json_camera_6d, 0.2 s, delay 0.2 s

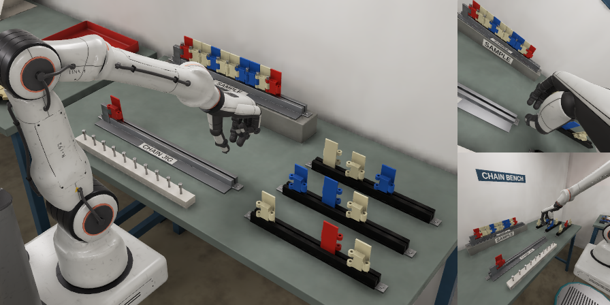R 6 -27 1615, 5 77 64, 67 -50 55, 22, tips 21 45 176, 34 88 178, 9 88 178, -14 57 94, -31 55 84. Base. Camera 1097, -2 -80 -60
{"arm": {"position": [0.006, -0.027, 1.615], "rotation": [-0.743, -0.399, 0.538, 0.668, -0.497, 0.554], "gripper": 0.022, "thumb": [0.021, 0.045, 0.176], "index": [0.034, 0.088, 0.178], "middle": [0.009, 0.088, 0.178], "ring": [-0.014, 0.057, 0.094], "little": [-0.031, 0.055, 0.084]}, "base": [0.000, 0.000, 0.000]}

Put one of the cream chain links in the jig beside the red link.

{"arm": {"position": [0.059, 0.024, 1.545], "rotation": [-0.737, -0.398, 0.547, 0.675, -0.485, 0.557], "gripper": 0.022, "thumb": [0.021, 0.045, 0.176], "index": [0.034, 0.088, 0.178], "middle": [0.009, 0.088, 0.178], "ring": [-0.014, 0.057, 0.094], "little": [-0.030, 0.055, 0.084]}, "base": [0.000, 0.000, 0.000]}
